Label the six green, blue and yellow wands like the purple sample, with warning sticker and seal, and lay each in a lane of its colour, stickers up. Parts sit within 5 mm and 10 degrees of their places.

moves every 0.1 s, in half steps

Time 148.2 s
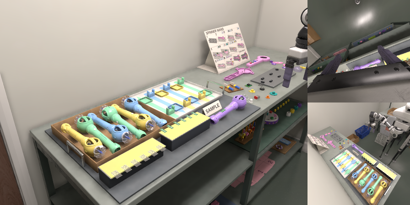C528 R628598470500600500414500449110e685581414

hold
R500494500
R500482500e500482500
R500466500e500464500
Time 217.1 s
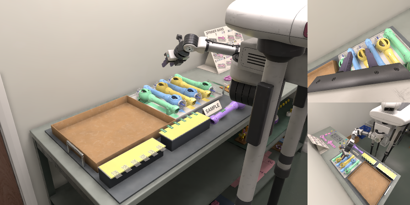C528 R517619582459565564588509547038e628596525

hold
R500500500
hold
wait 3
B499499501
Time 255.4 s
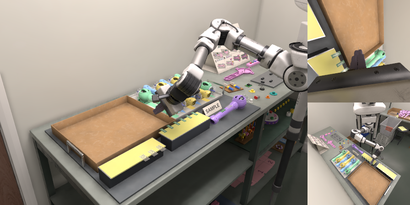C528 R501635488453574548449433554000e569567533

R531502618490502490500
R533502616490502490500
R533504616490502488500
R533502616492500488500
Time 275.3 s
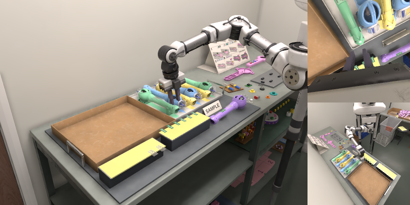C528 R522642517516598511581480555024e591566552

R487498384508434490500
R487498384512434490500
R487500384514432492500
R485500386518432492500
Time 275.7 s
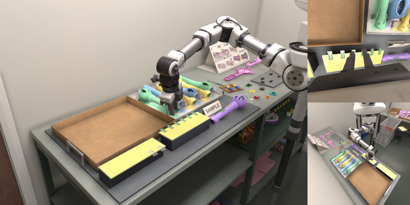C528 R520642495514596525549471582024e574565538

R483498386524434492500
R481496386532434494500
R479496388536432498500
R477494388540432504500
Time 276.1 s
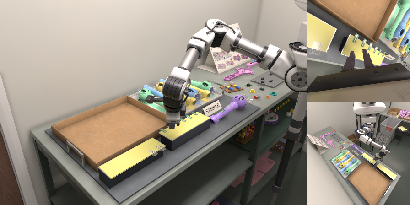C528 R515641468498586551497449586024e558564513

R475492386544434510500
R473490382550434518500
R473492382552434526500
R475506390546438530500
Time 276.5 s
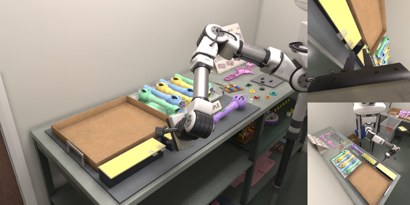C528 R510640443460561569469421553024e551563481

R477524408536448528500
R480542454520470518500
R482552496
R486538514
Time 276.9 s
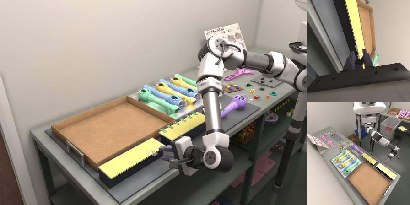C528 R505647432437542565471409530024e550570466

R494516508
R498502502
hold
hold
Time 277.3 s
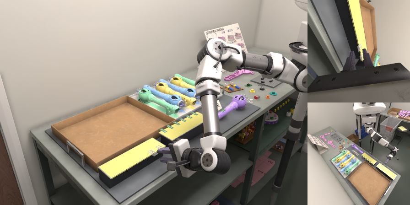C528 R504649433437542565471409530024e550571467

hold
hold
R496504504508498508500
R492508508516498516500
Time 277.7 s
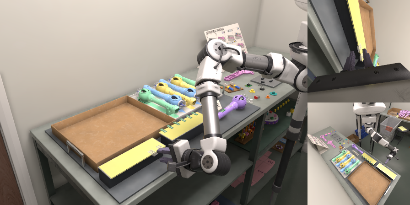C528 R504650433435537566474407527024e550572466

R488510512520498522500
R484508514520500524500
R484504518516500518500
R484502518510500512500
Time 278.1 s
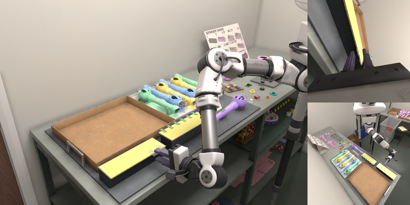C528 R500651437431519570487402514024e549577460

R490500512
hold
hold
R500500500500500500476
hold
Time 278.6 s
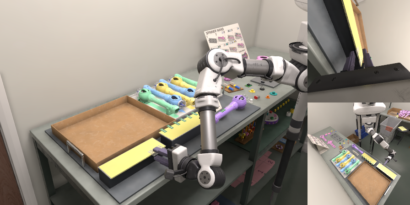C528 R499651438431517570489402513024e549577460

hold
hold
hold
hold
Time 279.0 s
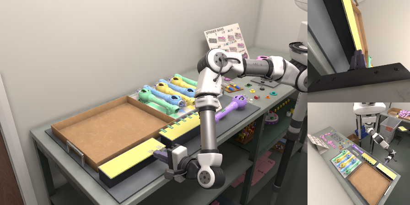C528 R500651438431517570489402513000e549577460

hold
hold
R498482500496500494500
R496462502488500486500
R492450508472500470500
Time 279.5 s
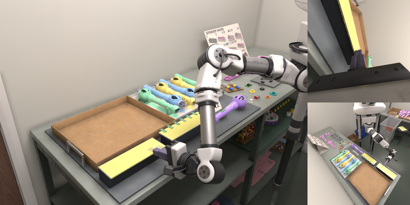C528 R499647438431523569484403517000e550573463

R492446510460500458500
R494442506466500466500e513442592
R498446502480500480500e507478570
R498468500490500492500e502496540
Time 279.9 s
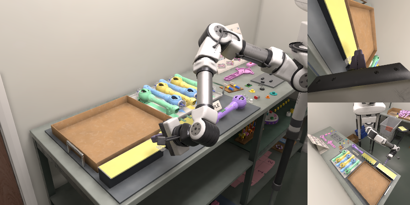C528 R498635439440553560463415538000e552561481

Re500500514
hold
R500500500
hold
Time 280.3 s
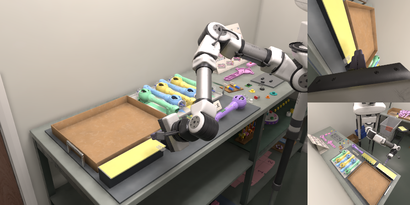C528 R498634439440554559463416540000e552561483

B497496494
B491488484
B483479473
R502496506500500500500 B477472465
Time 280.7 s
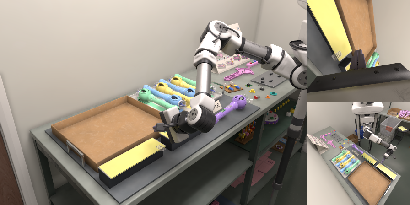C528 R501634456444554562465416542000e556561493

B473467458
B471464454
B471464453
B472466456
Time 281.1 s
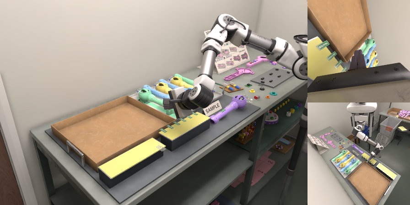C528 R512634498453554569471416546000e571561526

B476470461
B481476469
B487484479
B494493491
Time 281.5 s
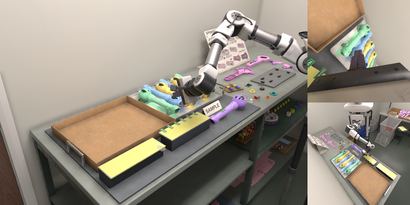C528 R522634522458554573475416548000e585561548

hold
hold
hold
hold
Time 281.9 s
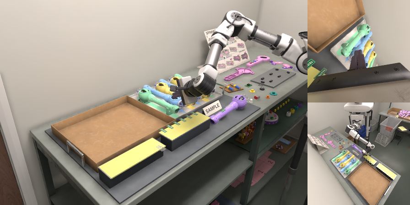C528 R522634521458554573475416548000e586561548

hold
hold
R508502526494498496500
R518504556486494492500e533494578
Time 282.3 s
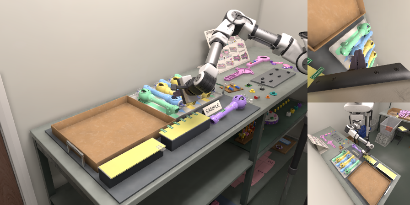C528 R523634525459557571473418550000e587561550

R529504586478492486500e553512626
R535506604474490482500e575526649
R537506614474488482500e593538651
R539506616476488484500e607532635
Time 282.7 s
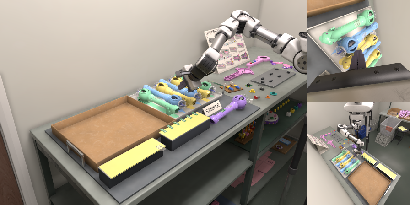C528 R531635547461573556459432561000e602565580

R541504616478488484500e615516611
R541504616478488482500
R541504616480490482500
R539504616480490484500
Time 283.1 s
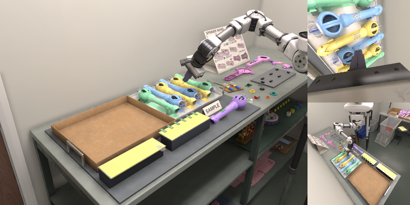C528 R539636568466584542448446566000e627567600

R539504614482488482500
R539508610482488484500
R529524582488492488500
R518540550492496492500
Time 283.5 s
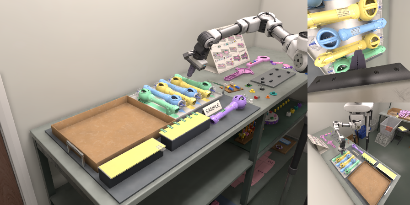C528 R547640591473592528437461567000e645571607

R508532522
R502514508500498498500
hold
R500500498500500500500
hold
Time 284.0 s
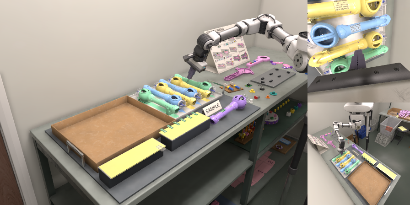C528 R548643593474593527436463567000e646573608

hold
R500500500
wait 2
R500510500
R500520502500500500526
R500516500
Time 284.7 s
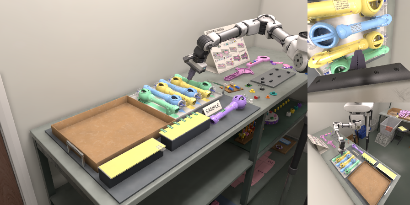C528 R548645593474593527436463567000e646574609

R500506500
hold
hold
hold
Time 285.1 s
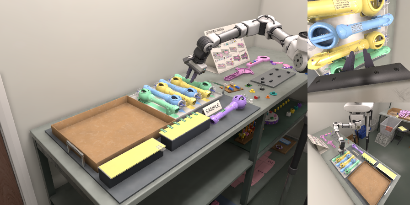C528 R548645593474593527436463567026e646575609

R500500500498500498500
R502508500490500490500
R504514498482500480500
R504518494474500474500
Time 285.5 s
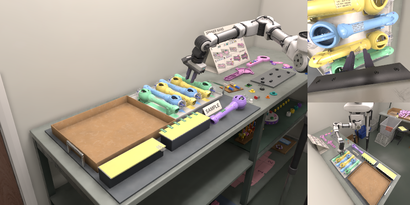C528 R548647593479595523434469569026e644576608

R504520494470498472500
R502520498474498474500
R500518500480500480500
R500516500486500486500
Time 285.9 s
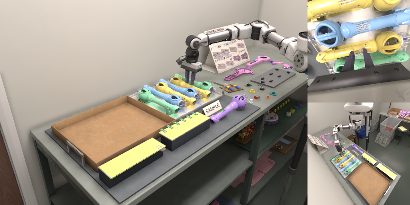C528 R548651593499600502431498572026e637582608

R502516498
R502510500498500498500
hold
hold
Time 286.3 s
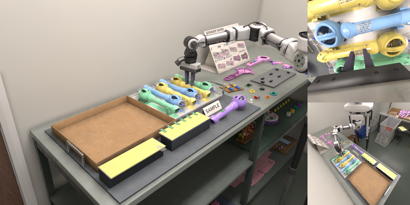C528 R548652593501600498430502572026e636583607

R504506498500502498505
R504506496
hold
R502506500500500500500
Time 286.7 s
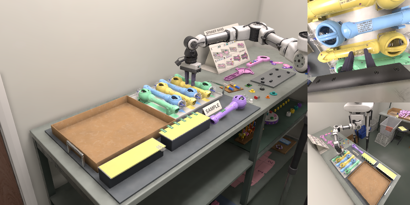C528 R549652592502600498431503572031e636583607

R502498500
R502488500
R506486494498500498500
R510490490496500496500
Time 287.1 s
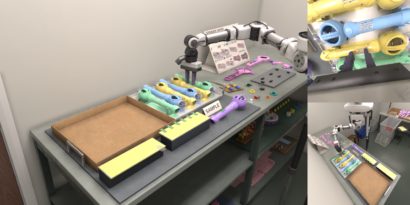C528 R550650591503600497431504572031e637582607

R512498490496500496500
R508504492496500496500
R504508496
R502510498
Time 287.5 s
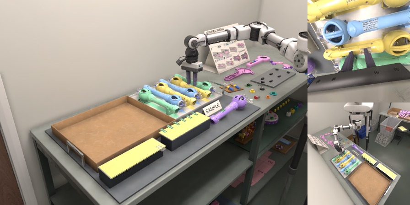C528 R551651590505600495431507572031e637583607

R500510500
R500508500
R500506500
hold
R500506500
hold
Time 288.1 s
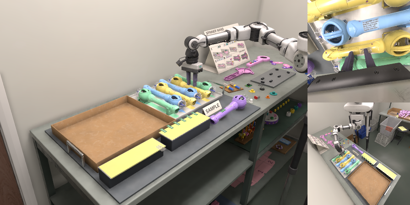C528 R551652590505600495431507572031e637583608

R500502500
R500476500
R498450494502500500493
R490448458508500506500
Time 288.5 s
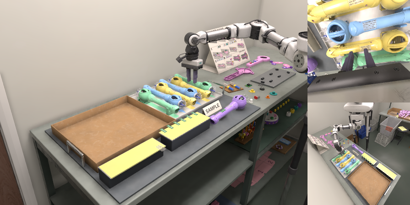C528 R551645589504600496431505572031e637580607

R479464416514500514500
R473484390518500518500
R471494382518500518500e454480476
R471500380518500520500
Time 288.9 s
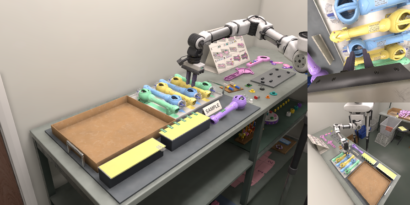C528 R545642565492599509431488572024e630574603

R469500380518500520500
R469498378520498520500
R469498378520498520500
R471498380520500520500
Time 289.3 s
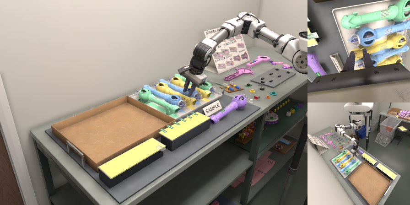C528 R539642542479595522433470568024e614569592

R471498380518500520500
R469496380518500520500
R469496380520500520500
R471496378520500520500
